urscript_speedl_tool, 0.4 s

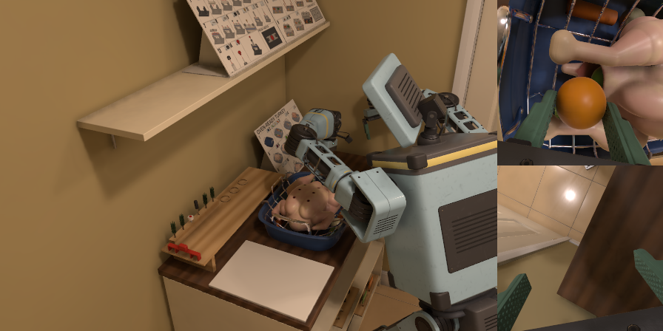R 535 871 1764, 19 96 -22, -98 16 -15, 110. L 257 929 1583, -13 95 -28, -48 -31 -82, 49. Base. Camera 1097, -3 49 87, 100 7 0

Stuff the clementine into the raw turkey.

speedl(in_tool([0.000, 0.000, 0.000, 0.00, 0.00, 0.00]), a=5) # right
rq_move(0) # right
speedl(in_tool([-0.003, -0.020, 0.143, 0.09, -0.01, 0.00]), a=5) # left
rq_move(145) # left
set_base([0.000, 0.000, 0.000])
